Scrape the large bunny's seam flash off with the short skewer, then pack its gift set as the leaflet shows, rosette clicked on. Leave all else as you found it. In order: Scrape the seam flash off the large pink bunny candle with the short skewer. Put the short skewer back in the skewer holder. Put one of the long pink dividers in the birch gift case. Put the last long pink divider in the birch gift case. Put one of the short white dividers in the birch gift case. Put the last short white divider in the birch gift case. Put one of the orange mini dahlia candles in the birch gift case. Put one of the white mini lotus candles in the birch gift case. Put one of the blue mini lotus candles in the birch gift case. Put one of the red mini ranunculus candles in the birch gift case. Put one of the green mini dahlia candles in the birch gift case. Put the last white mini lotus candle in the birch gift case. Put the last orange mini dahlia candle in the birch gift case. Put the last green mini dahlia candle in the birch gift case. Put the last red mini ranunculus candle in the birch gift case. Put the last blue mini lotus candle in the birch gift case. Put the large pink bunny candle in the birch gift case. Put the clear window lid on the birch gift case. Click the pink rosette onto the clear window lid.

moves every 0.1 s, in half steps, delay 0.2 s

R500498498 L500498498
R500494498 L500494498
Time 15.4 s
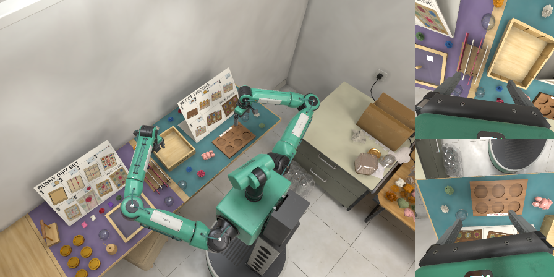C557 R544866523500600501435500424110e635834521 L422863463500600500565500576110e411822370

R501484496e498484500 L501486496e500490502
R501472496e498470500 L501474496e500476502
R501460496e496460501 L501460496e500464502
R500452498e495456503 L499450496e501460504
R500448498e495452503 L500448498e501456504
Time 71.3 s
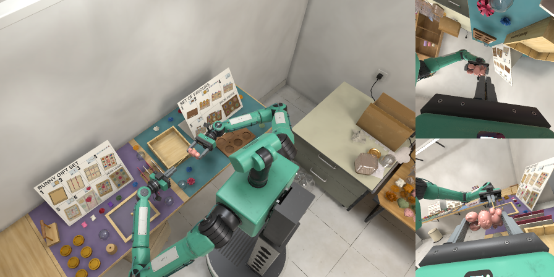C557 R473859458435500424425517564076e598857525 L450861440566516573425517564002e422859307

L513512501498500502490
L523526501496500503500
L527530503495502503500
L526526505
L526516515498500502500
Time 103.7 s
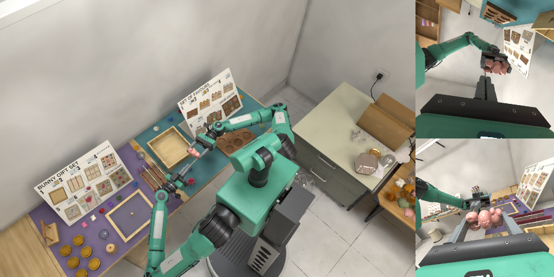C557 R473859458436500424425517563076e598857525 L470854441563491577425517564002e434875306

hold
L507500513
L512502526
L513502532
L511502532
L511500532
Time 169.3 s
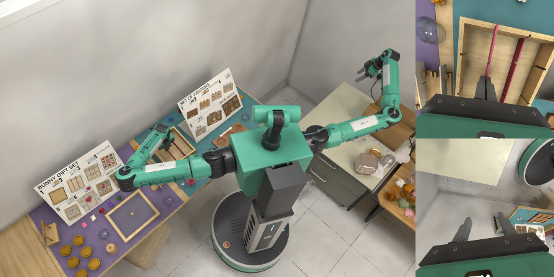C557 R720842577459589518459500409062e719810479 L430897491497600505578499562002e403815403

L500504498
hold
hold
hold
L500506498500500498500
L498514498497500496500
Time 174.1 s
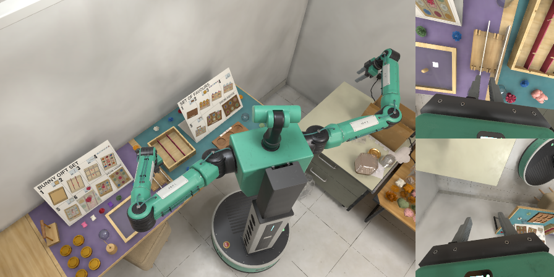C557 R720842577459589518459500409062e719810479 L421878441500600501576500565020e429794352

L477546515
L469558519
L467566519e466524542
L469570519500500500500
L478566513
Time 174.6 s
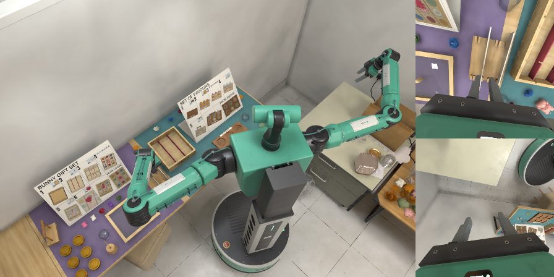C557 R720842577459589518459500409062e719810479 L414892446500600500576500565020e422797361

L489558504
L496546501
L500532498
L500516498500500500500
hold
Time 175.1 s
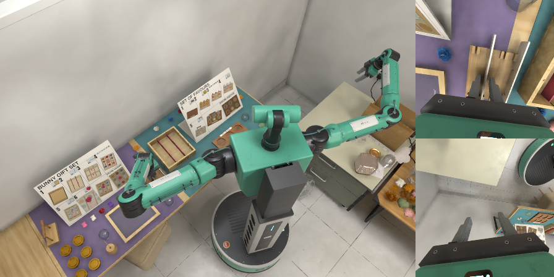C557 R720842577459589518459500409062e719810479 L412905447500600500576500565020e416800369

hold
L500498498500500500480
hold
L500500498
hold
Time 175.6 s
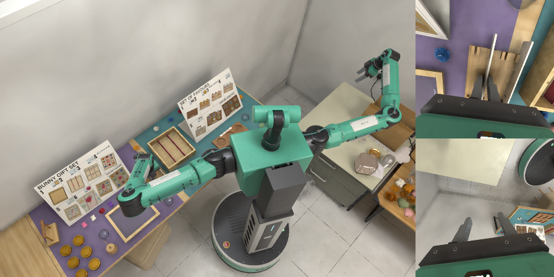C557 R720842577459589518459500409062e719810479 L411905447500600500576500565002e416800369

hold
hold
hold
L500490498
L500478498
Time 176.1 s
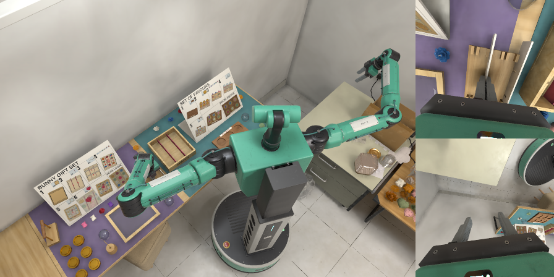C557 R720842577459589518459500409062e719810479 L411905447500600500576500565002e416800369

L500462498
L500450498500504500500e515496474
L500444502500518500500
L502444508502532500500
L506454521502542500500
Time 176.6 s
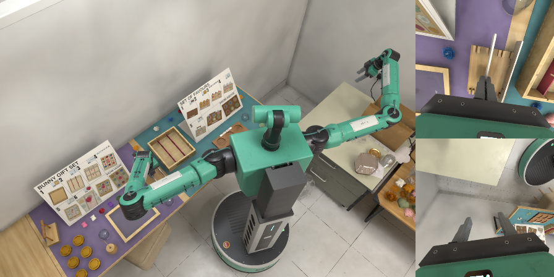C557 R720842577459589518459500409062e719810479 L411895448500600500579500561002e419799364

L511466534502546500500
L514480550502546502500
L519492561502546502500
L522498567502548500500
L522498569502548500500
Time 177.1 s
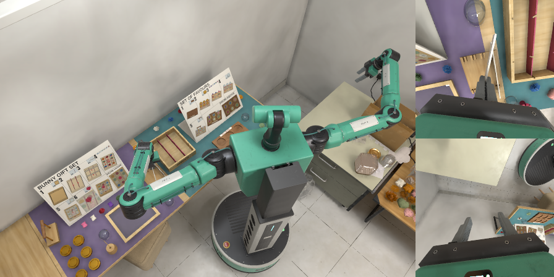C557 R720842577459589518459500409062e719810479 L415887458500600502597500524002e415800370

L523500571502546500500
L523500571502546502500
L522500569502546502500
L522498569502546500500
L522500569502548498500
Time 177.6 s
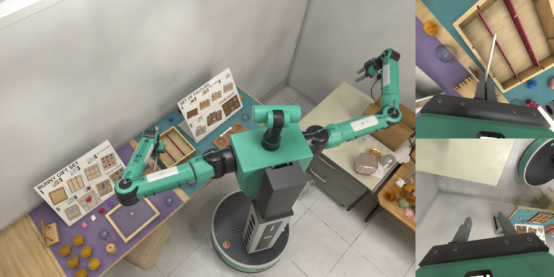C557 R720842577459589518459500409062e719810479 L421887480500600503597500476002e407807387

L522500569504548499500
L522500569504546499500
L522500569502546500500
L522504565502546500500
L519508553502542500500e495514562
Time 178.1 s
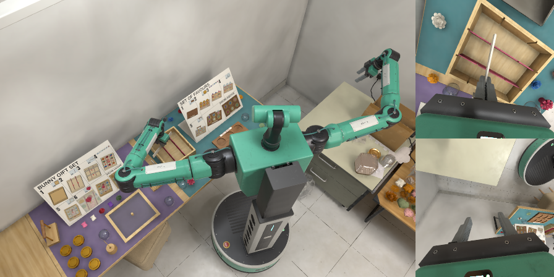C557 R720842577459589518459500409062e719810479 L428887499503600504577500437002e403815406

L511514534502532500500
L506518517502522500500
L503514504
L500504498502504500500
hold
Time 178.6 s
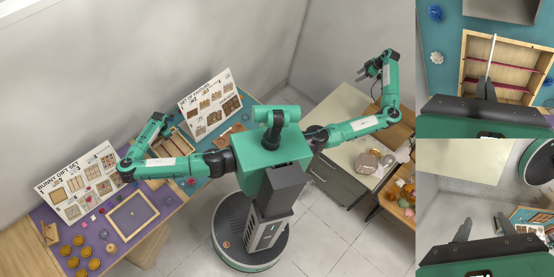C557 R720842577459589518459500409062e719810478 L430891506504600504562501421002e402817415

hold
hold
L500506500
L498512500
L498512498
L497510496
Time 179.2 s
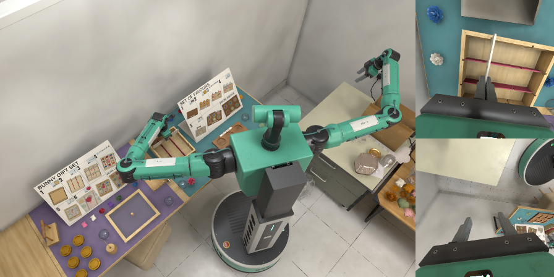C557 R720842577459589518459500409062e719810479 L430892506504600504561501421002e402818416

L499508496
L500508498
L500506498
L500506498
hold
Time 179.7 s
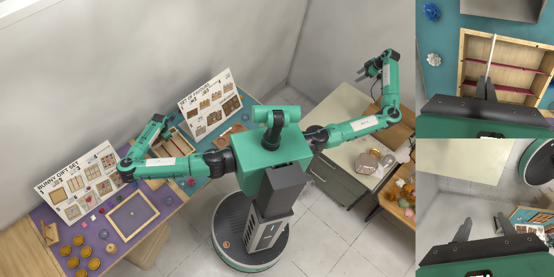C557 R720842577459589518459500409062e719810479 L430894506504600504562501421002e402818416

hold
hold
L497500496
L495502495
hold
L498502498
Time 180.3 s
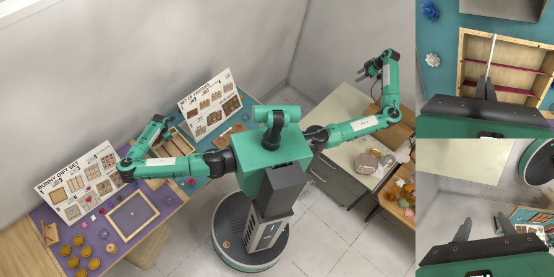C557 R720842577459589518459500409062e719810479 L430895505504600504562501421002e402818416

L500504498
L500506498
L500506498
L500504498
L498504498
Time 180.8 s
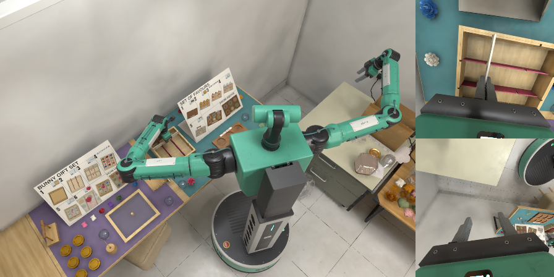C557 R720842577459589518459500409062e719810479 L429897505504600504562501421002e402818416

L498504498
hold
hold
hold
L500508498498500500500
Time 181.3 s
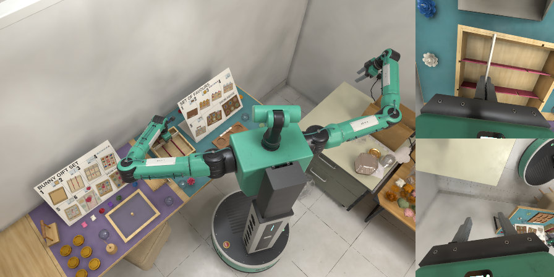C557 R720842577459589518459500409062e719810479 L429898505504600504562501421002e402819416

L500516498496500503500
L500520498497502505500
L500520498497502505500
L500518498
L500518498498500502500
L500516498
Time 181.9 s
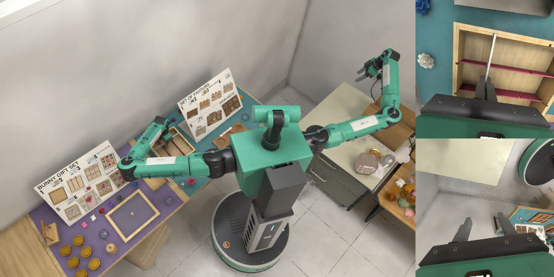C557 R720842577459589518459500409062e719810479 L429902505501600501561500421002e402821419

L500512498
L500510498
L500508498
hold
hold
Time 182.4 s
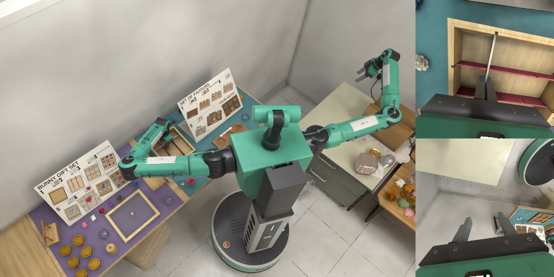C557 R720842577459589518459500409062e719810479 L429906505499600501561501421002e402822421

L500504498502500498518
hold
hold
hold
hold
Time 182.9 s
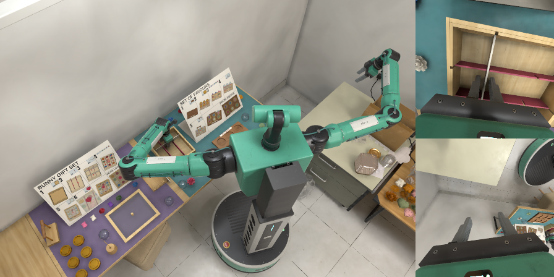C557 R720842577459589518459500409062e719810479 L429906506500600501561501421020e402822421

hold
hold
L500486498
L500470498
L500448498
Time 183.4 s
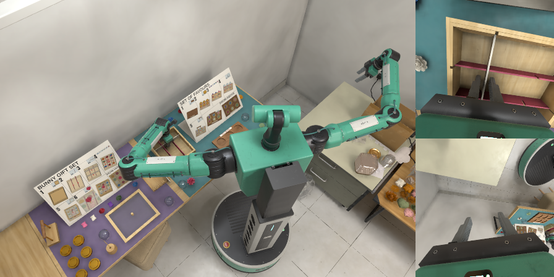C557 R720842577459589518459500409062e719810479 L429905505500600501561501421020e402821420

L500434498500496500500
L500422500500482500500
L500418498500466500500
L499410496500454500500
L500406490498446500500
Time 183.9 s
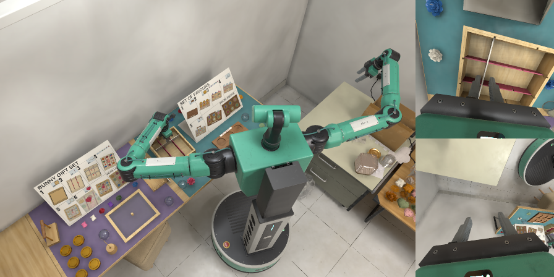C557 R720842577459589518459500409062e719810479 L429888505500600501571501430020e402818417

L501418473498444500500
L501436455500444500500
L502460430500444500500
L504476411500444498500
L503490397498444498500
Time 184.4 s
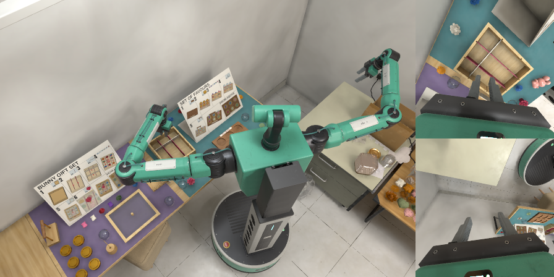C557 R720842577459589518459500409062e719810479 L430868494499600501598501479020e402813406

L504496391498444500500
L504500391500446500500e534476387
L504500391500446498500e543480385
L505506395500444498500e550484396
L504514403498444498500
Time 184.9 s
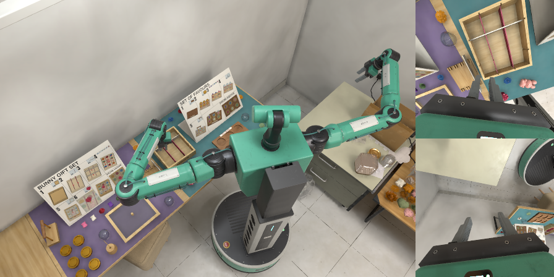C557 R720842577459589518459500409062e719810479 L431868468500600501597500524020e411806377

L503530426500452500500
L502542449500460500500
L502538469500470498500
L500528482500480498500
L498516490500490500500
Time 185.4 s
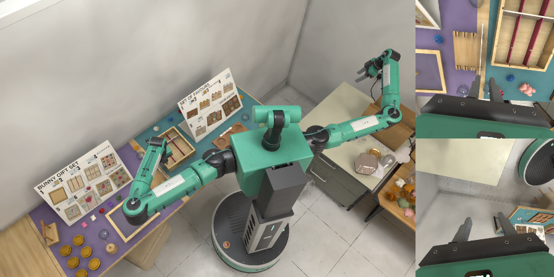C557 R720842577459589518459500409062e719810479 L433876451501600500578499563020e421801361

hold
L500500498
hold
hold
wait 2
L493512504
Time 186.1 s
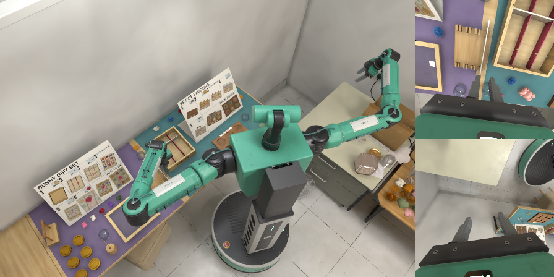C557 R720842577459589518459500409062e719810479 L432878450500600500576499565020e421801360

L486528509
L477544515
L469556519
L464566522e474516542
L466570521
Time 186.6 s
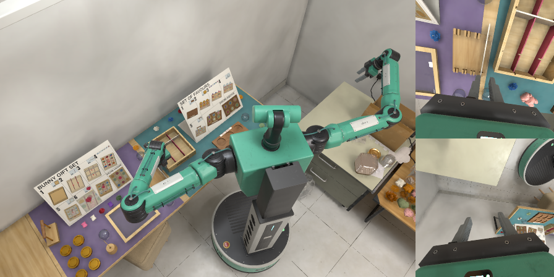C557 R720842577459589518459500409062e719810479 L428886454501600500576499565020e417802366

L476566513500500502500
L489558504
L496546499
L500532498
L500516498
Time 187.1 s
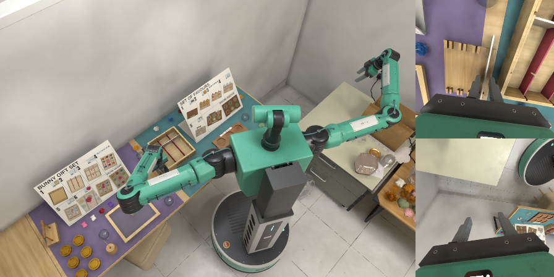C557 R720842577459589518459500409062e719810479 L423904457500600500576500565020e412805375

hold
hold
L500498498500500500480
hold
L500500498
hold
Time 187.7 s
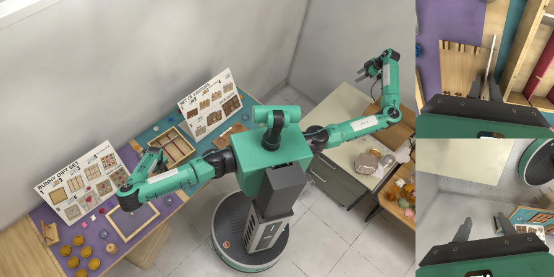C557 R720842577459589518459500409062e719810479 L423905457500600500576500565002e411805376

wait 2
L500490498
L500478498
L500462498
L500450498500504500500
L500450500500518500500e510500480
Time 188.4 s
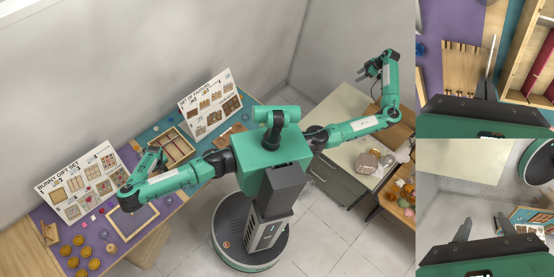C557 R720842577459589518459500409062e719810479 L423899457500600500576500565002e412804374

L503456504502534500500e509506484
L506464507502544500500
L509470512502546500500
L514478518500546500500
L519484525502546502500
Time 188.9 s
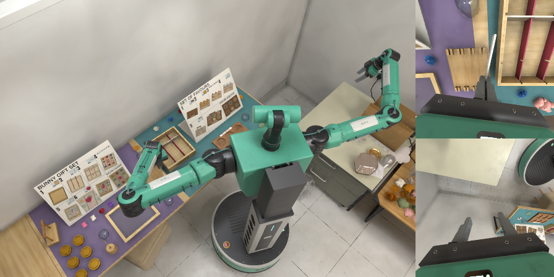C557 R720842577459589519459500409062e719810479 L424890459500600501592500539002e414804371

L523492530502546502500
L525496534502546500500
L528498535502546500500
L528500535502546500500
L528500535502546500500
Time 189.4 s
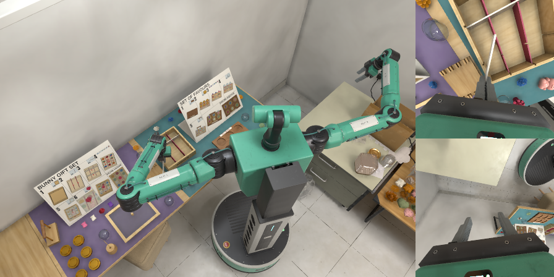C557 R720842577459589518459500409062e719810479 L431887468500600503600500493002e410806379

L530498537502546500500
L530498537502544500500
L528500535502544498500
L528500535504546497500
L528500535504546499500
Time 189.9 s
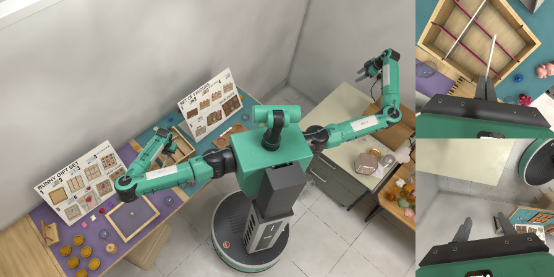C557 R720842577459589518459500409062e719810479 L438887478501600504590500456002e406810391

L525506532502546500500
L522512526502544500500
L516516517502534500500
L508516509502524500500
L502510502502514498500
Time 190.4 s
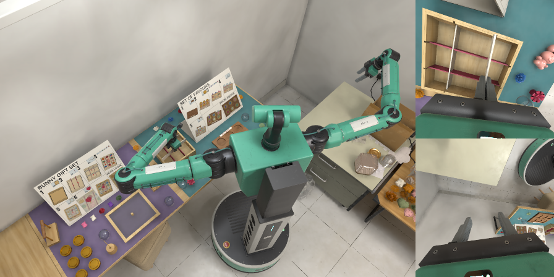C557 R720842577459589518459500409062e719810479 L444890486503600504566501425002e403813401

hold
L500498498500500500500
L500498498
hold
hold
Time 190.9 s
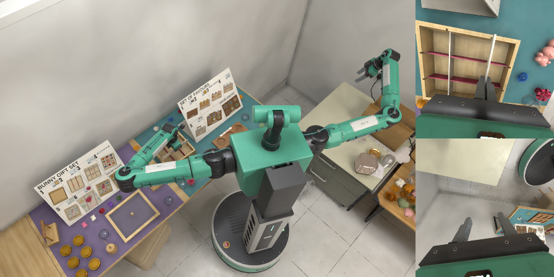C557 R720842577459589518459500409062e719810479 L445891486504600504561501421002e403814402

L500504498
L500508500
L500510500498498502500
L500510498
L499508496500500500500
L497508496
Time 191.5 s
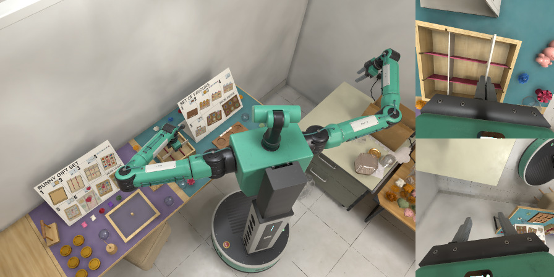C557 R720842577459589518459500409062e719810479 L445893487503600504562501422002e403814404

L497506496
L500506498
hold
hold
hold
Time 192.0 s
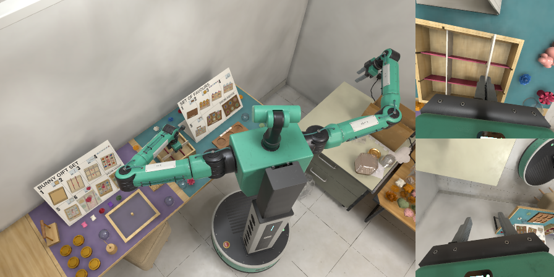C557 R720842577459589518459500409062e719810479 L445895486504600504562501421002e403815404

L497500496
L495502495
hold
L498502498
L500504498
L500506498
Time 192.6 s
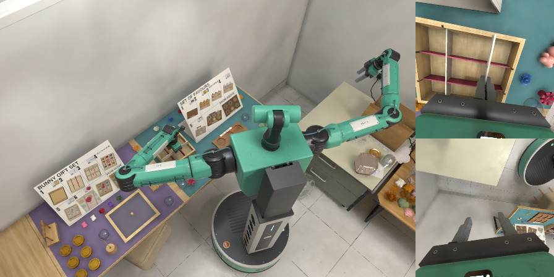C557 R720842577459589518459500409062e719810479 L444895486504600504562501421002e403815403

L500506498
L500504498
L499504496
L499504496
hold
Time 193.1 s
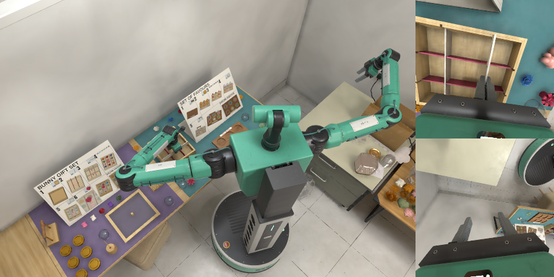C557 R720842577459589518459500409062e719810479 L445897486504600504562501421002e403815404

hold
hold
L500508498498500502500
L500516500
L500520500496500503500
L500520498497500505500
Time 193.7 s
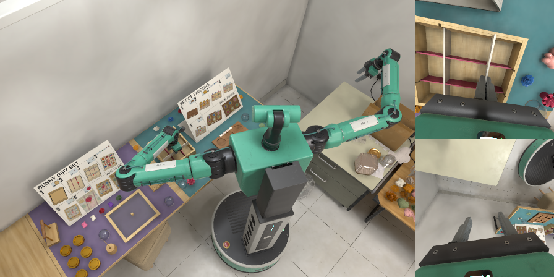C557 R720842577459589518459500409062e719810479 L445898486502600503562501421002e403816405

L500518498
L500518498498500502500
L500516498
L498514498e499498513
L498510498
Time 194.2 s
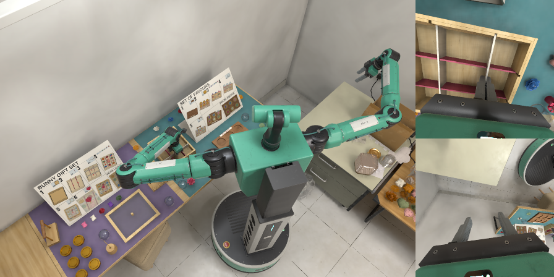C557 R720842577459589518459500409062e719810479 L445904486500600501562501421002e402818409

L500506498
hold
hold
L500504498500500500518
hold
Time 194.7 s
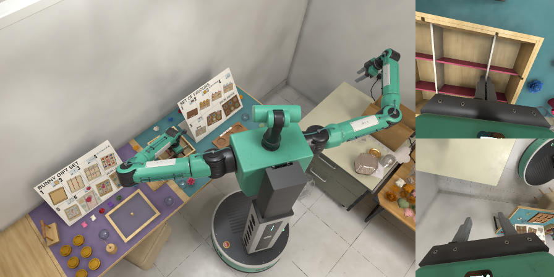C557 R720842577459589518459500409062e719810479 L445905486499600501562501421002e402817410

hold
hold
hold
hold
L500484498
L500468498
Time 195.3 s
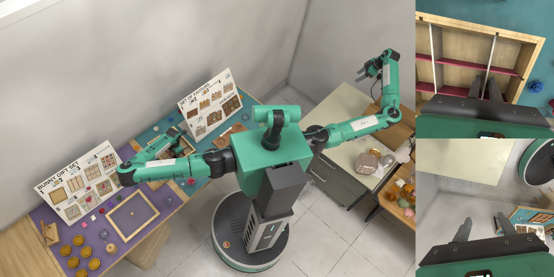C557 R720842577459589518459500409062e719810479 L445906486499600501562501421020e402817410

L500450498
L496436499500498500500
L482426502500486498500
L462430506500472498532
L424456516500464500500
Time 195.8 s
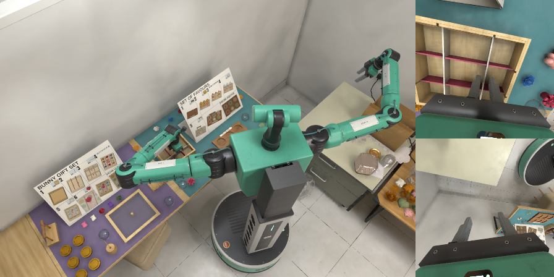C557 R720842577459589518459500409062e719810479 L444894486499600501563501422020e403814405

L389482525500462500500
L371496529500460500500
L369500527500460500500
L369500527500462500500
L369500527500462502500
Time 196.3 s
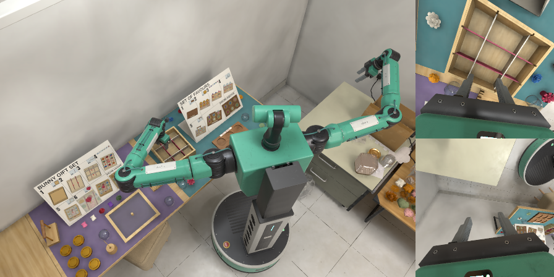C557 R720842577459589518459500409062e719810479 L416886493500600500587500451052e403813402

L373504528500462502500
L383510524498462502500
L406528520500466502500
L433542514500470502500
L463544508500478502500e497506527
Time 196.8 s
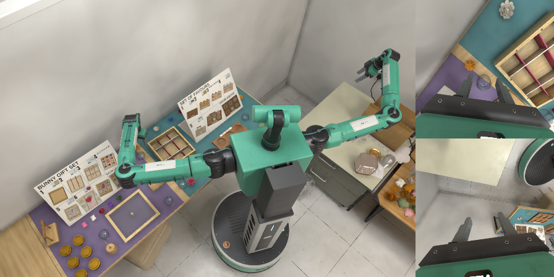C557 R720842577459589518459500409062e719810479 L386888499501600500598499480052e402815410

L482534504500488502500
L492518500500494502500
hold
hold
hold
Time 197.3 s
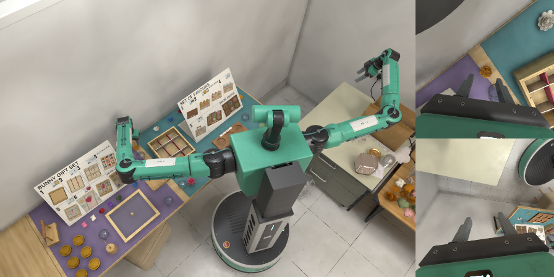C557 R720842577459589518459500409062e719810478 L379896501500600500600500495052e402816414

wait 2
L504512499
L506526501
L506540501
L502546500
L500540498
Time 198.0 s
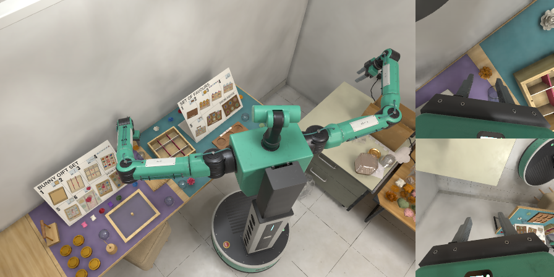C557 R720842577459589518459500409062e719810479 L380900501500600500600500495052e402818415

L500528498
L502516498
hold
hold
L500502498500500500460
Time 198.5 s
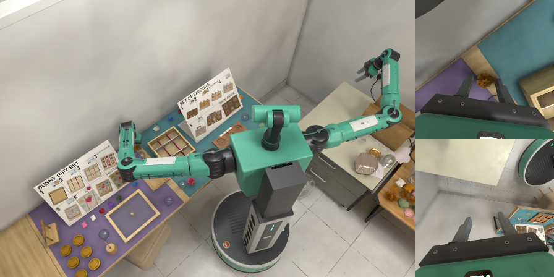C557 R720842577459589518459500409062e719810478 L380908501500600500600500495052e402819417

L500502498500500500460
L500502498500500500460
L500502498500502500490
L500502498500502500490
L500502498500500500490
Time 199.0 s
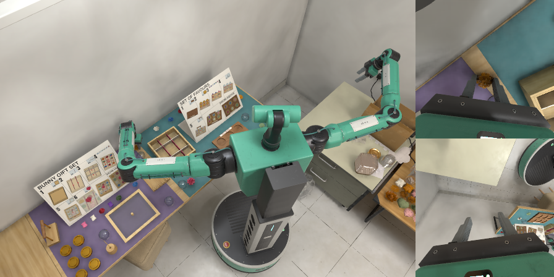C557 R720842577459589518459500409062e719810479 L380908501500600500600500495037e402819417

hold
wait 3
L500482498
L500460498
L500432500
L506414499500502500500
